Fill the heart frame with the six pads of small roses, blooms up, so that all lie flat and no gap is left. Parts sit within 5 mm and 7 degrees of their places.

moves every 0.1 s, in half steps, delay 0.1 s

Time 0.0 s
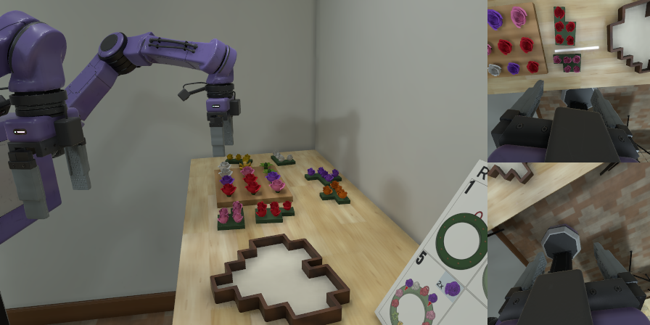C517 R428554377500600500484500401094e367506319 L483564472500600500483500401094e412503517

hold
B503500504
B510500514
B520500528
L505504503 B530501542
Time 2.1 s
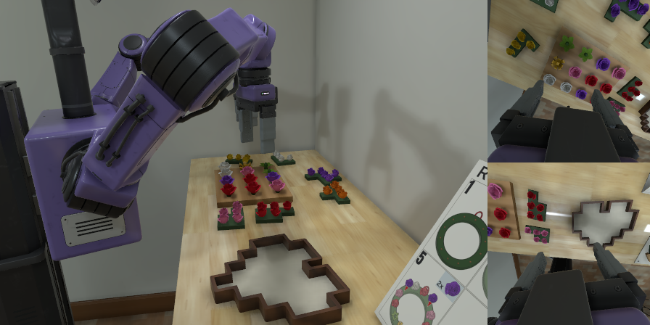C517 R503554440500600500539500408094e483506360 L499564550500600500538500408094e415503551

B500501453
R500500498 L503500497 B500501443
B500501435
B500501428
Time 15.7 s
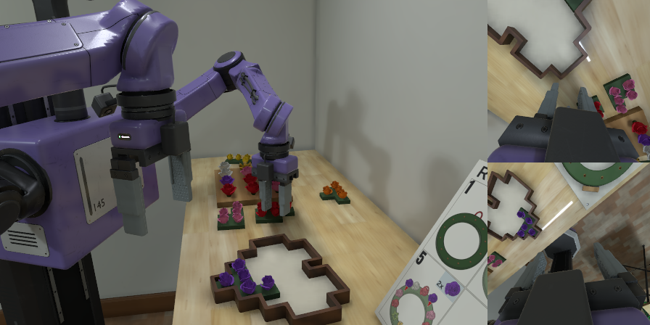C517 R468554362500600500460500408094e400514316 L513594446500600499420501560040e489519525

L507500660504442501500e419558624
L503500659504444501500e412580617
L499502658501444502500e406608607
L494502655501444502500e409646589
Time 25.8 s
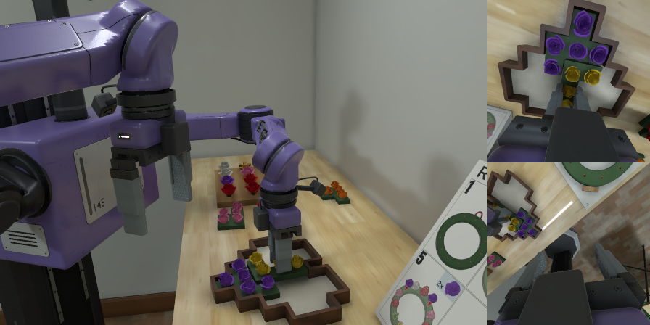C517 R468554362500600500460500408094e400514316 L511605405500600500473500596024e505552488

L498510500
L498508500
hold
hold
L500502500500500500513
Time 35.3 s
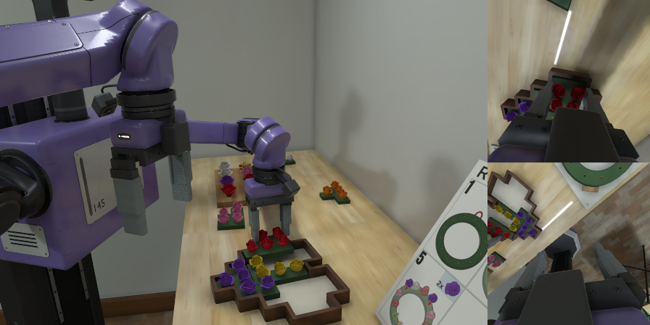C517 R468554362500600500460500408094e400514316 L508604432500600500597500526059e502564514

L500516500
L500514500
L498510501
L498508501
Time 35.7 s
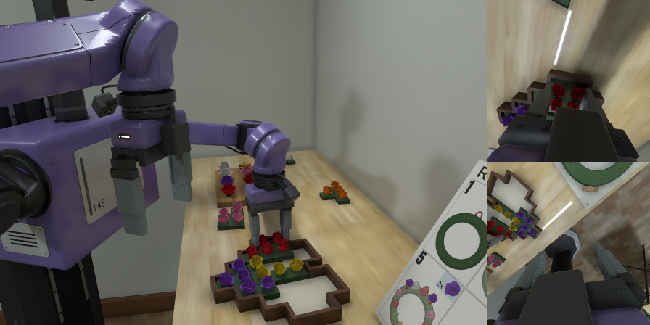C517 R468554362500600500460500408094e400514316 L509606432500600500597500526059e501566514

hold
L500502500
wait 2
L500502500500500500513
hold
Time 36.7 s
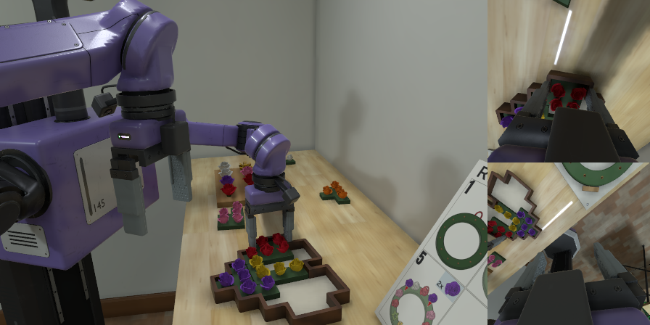C517 R468554362500600500460500408094e400514316 L508607432500600500597500526072e501567514

L502456509500494500500e502474507
L504440526500486500500e499460520
L508440553500472500500e489460545
L513452583500454500500
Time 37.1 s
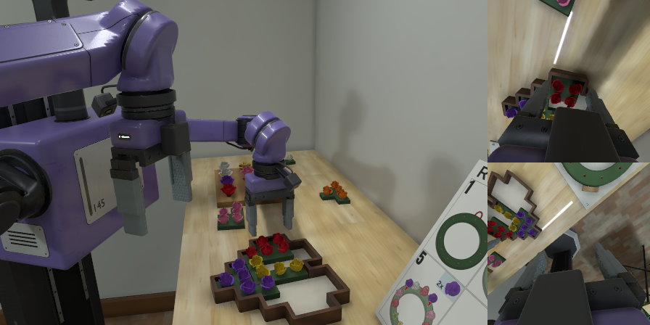C517 R468554361500600500460500408094e400514316 L509599434500600500595500531072e501563515

L518470613500438500503
L523486635502426500500
L524496648502418500500e422482621
L523500652501416502500e411488612
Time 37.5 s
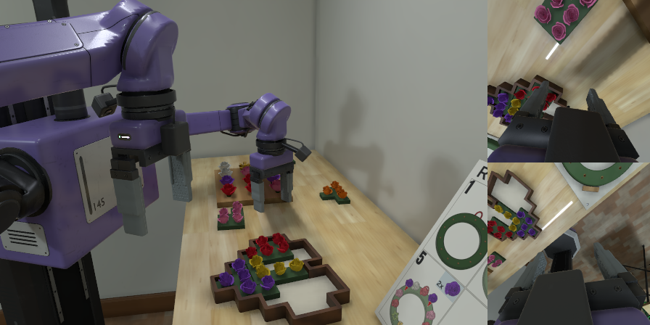C517 R468554362500600500460500408094e400514315 L512594455500600500576500565075e494556532

L523500654500416500500
L523500654502416500500
L523500652502416500500
L525502652502416500500
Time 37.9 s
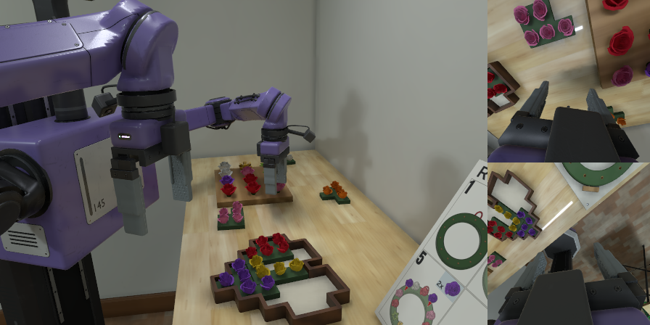C517 R468554362500600500460500408094e400514316 L517594482500600500533500594075e477553552

L525500652502416500500
L525500654502414500500
L525500654502414500500
L525502654502416500500e433494521
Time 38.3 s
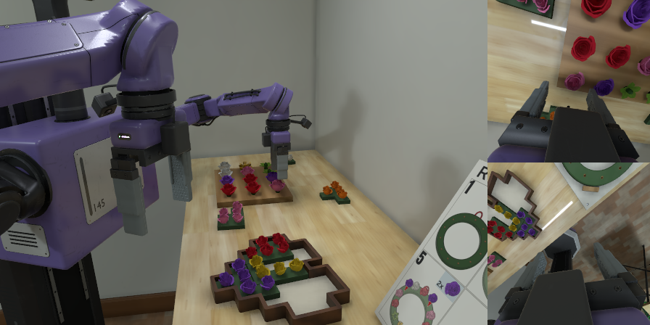C517 R468554362500600500460500408094e400514316 L521594509500600500481500598075e459552562

L525500654502416500500e445492514
L525500654502416500500e456490510
L523500654502416500500e468492507
L523500652502416500500
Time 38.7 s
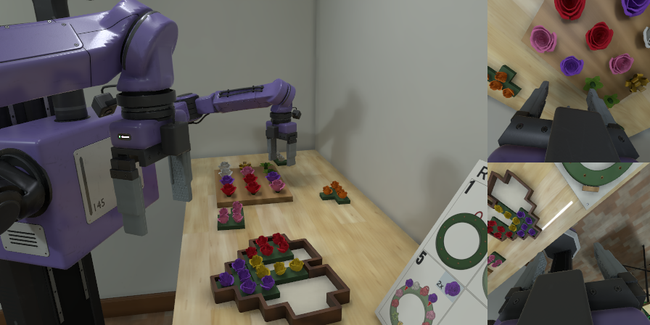C517 R468554362500600500460500408094e400514315 L526594537500600500434500575075e448551565

L525500652502416499500
L525500652502416499500
L524506650502418499500
L523512645502420500500
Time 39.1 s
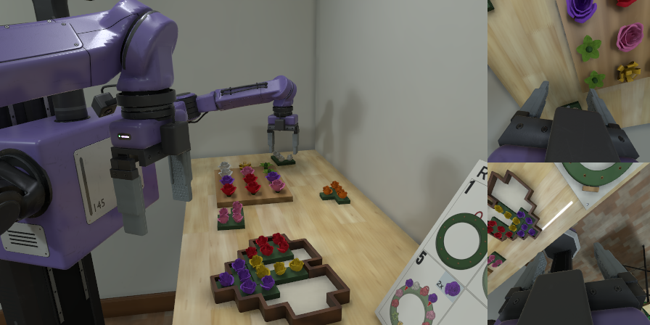C517 R468554362500600500460500408094e400514316 L530594564500600499405500532075e447550566

L520520630502428500500
L518526607502440500500
L513526575502458499500
L508518545502476499500
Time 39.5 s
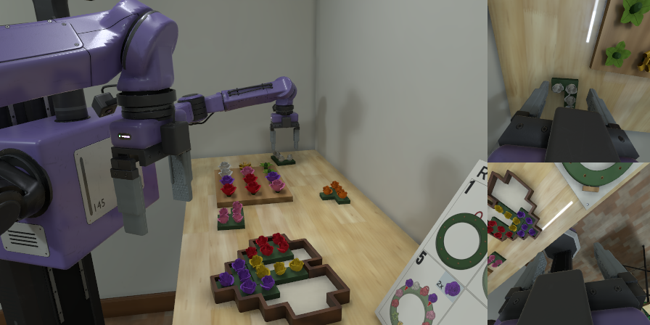C517 R469554362500600500460500408094e400514315 L533597586499600499401499489075e453551564

L505510522502488499500
hold
hold
hold
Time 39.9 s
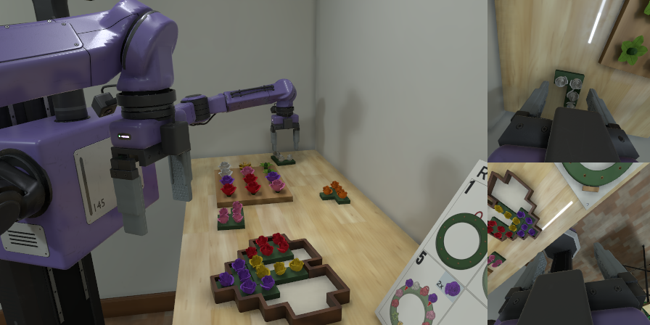C517 R468554362500600500460500408094e400514316 L534599590500600500402500481075e455552563

hold
L500512500502500500500
L502526499502498500496
L502536499
L502538500500498500495
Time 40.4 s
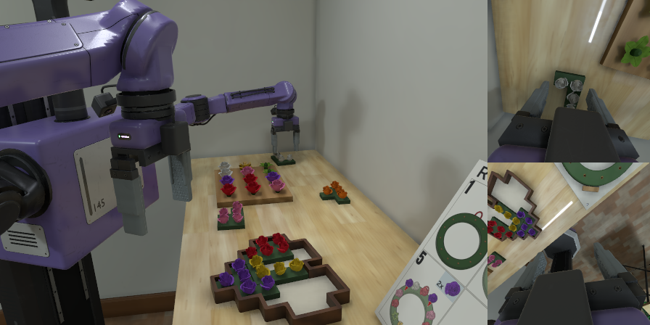C517 R468554362500600500460500408094e400514316 L535602590500600500402500481071e455552563

L500532500
L498524500500500498497
L498514500
L500508500
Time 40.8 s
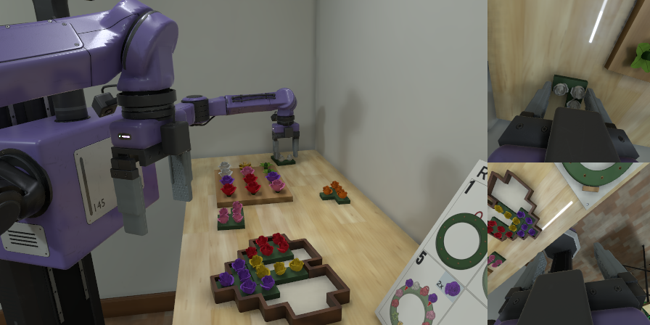C517 R469554362500600500460500408094e400514316 L535608590500600501402500480066e455552563

hold
hold
hold
L500498500500500500495
hold
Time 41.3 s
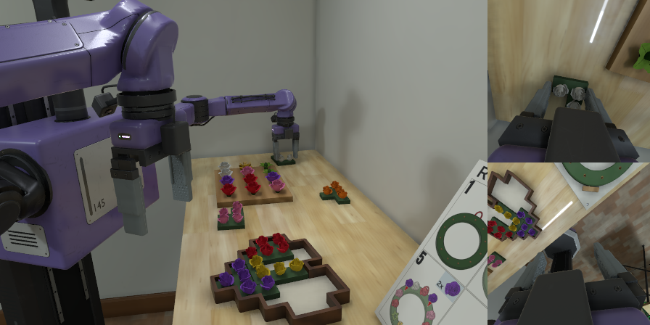C517 R469554362500600500460500408094e400514316 L535608590500600501402500480066e455552563

hold
L500500500500500500495
hold
hold
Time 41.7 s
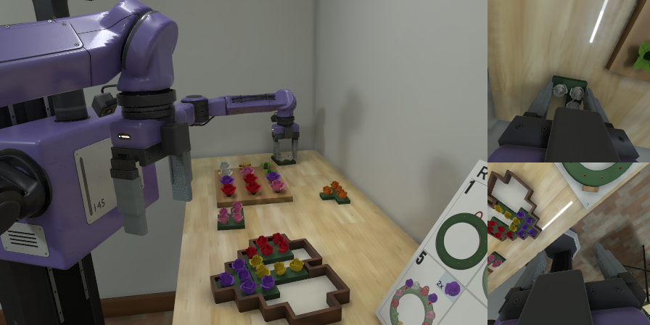C517 R468554362500600500460500408094e400514316 L535608590500600501402500480059e455552563

hold
L500500500500500500495
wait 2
L498480500
L498458500498500501500
L500428500
L500416498
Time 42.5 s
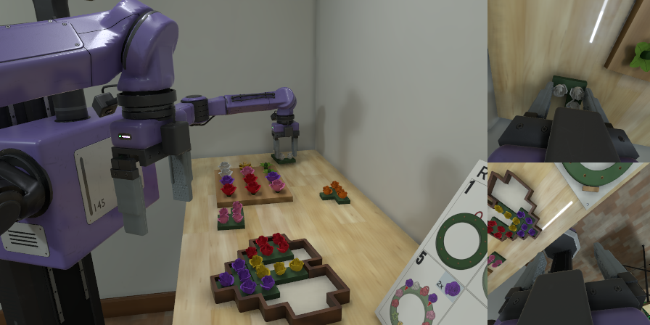C517 R469554362500600500460500408094e400514316 L535605590500600500402500480059e455552564

L499426487500496500500
L497448470502492500500
L496472439502484500500
L496488406500474502500
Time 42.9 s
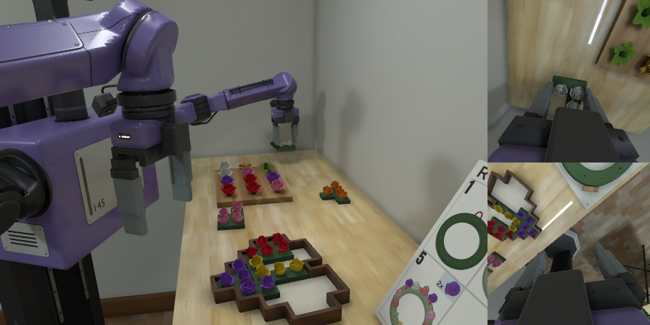C517 R468554362500600500460500408094e400514316 L534592588500600500402500478059e455551563

L493498373498466501500
L490500352498458501500e477490503
L489500339498456501500
L488502337498454501500
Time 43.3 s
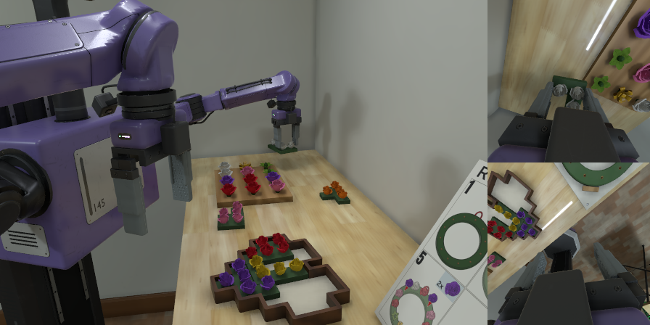C517 R469554362500600500460500408094e400514316 L534591568500600501409501460059e451551565

L490502335498456501500
L490502335498456501500
L490500335498456501500
L491500333498454500500
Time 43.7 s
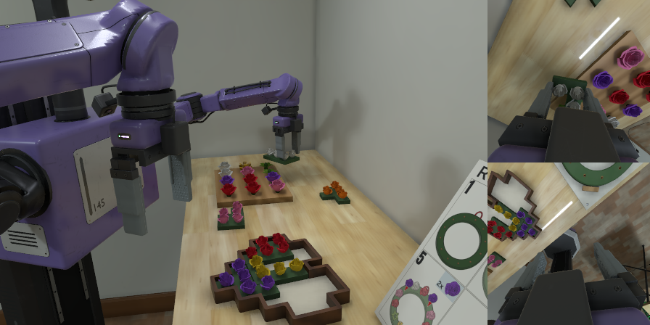C517 R468554362500600500460500408094e400514316 L532591539500600501423500436059e453550564

L491500333498454500500
L490500335498454501500
L490500335498456501500
L490500335498456501500e593516440
